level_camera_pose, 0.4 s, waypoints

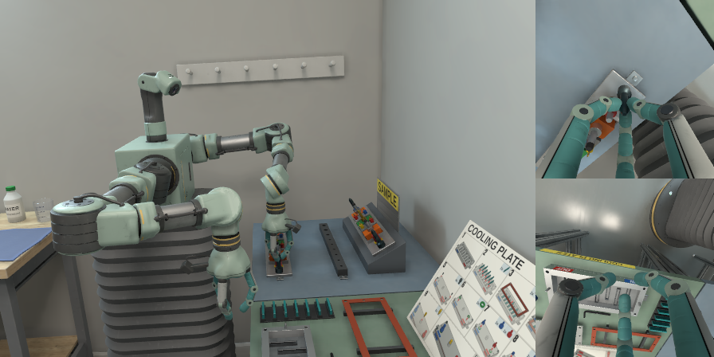R -108 517 867, 0 100 0, 29 0 96, 30, tips 0 -22 147, 20 12 147, -20 12 147. L 1 585 1281, -1 100 0, -30 -1 -95, 8, tips 0 12 146, 10 -7 147, -10 -4 146. Base. Camera 1502, -1 25 97, 100 6 0
R473629467500600500529500596030t500500500i500500500m500500500 L500646570499600500470499405008t500500500i500500500m500500500 B500500500

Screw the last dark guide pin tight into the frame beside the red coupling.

R473629467500600500528500596029t500501499m501500500 L501646570500600500401500487004t500484491i481517485m522509485
